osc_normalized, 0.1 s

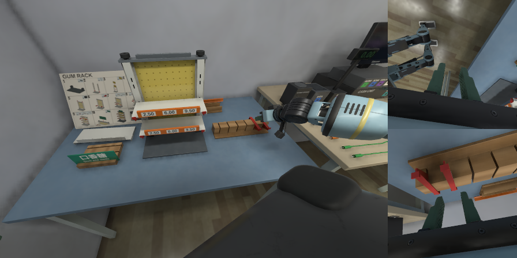R 497 -584 110, 66 -24 -72, 35 94 1, 32. L 378 251 242, -8 -21 -97, 97 -22 -3, 28. Base. Head -29 43. Camera 210 -40 521, 64 -35 -69, -48 -88 0

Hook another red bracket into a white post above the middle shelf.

[-0.001, 0.001, -0.004, 0.000, 0.000, 0.000, 0.42, 0.000, 0.000, 0.000, 0.000, 0.000, 0.000, 0.50, 0.000, 0.000, 0.000, 0.000, 0.000]
